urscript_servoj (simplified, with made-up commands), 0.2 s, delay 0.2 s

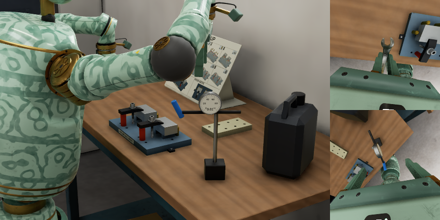R joints 148 67 -99 112 -120 147 -152, 397 -334 333, -1 1 -100, -61 -79 0, 110. L joints 95 63 -79 136 129 -116 -74, 386 240 117, 1 -1 -100, -10 -100 1, 15. Torso joints 225. Base. Camera -329 -1454 716, 45 82 -35, 87 -49 -1
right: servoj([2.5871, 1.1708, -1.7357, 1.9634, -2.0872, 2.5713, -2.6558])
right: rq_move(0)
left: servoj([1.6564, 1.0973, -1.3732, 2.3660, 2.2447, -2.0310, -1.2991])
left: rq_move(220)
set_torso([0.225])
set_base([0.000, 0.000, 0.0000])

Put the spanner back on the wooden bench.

left: servoj([1.6692, 1.2105, -1.3886, 2.3319, 2.2384, -2.0169, -1.1507])
left: rq_move(255)
set_base([0.000, 0.000, -0.0004])
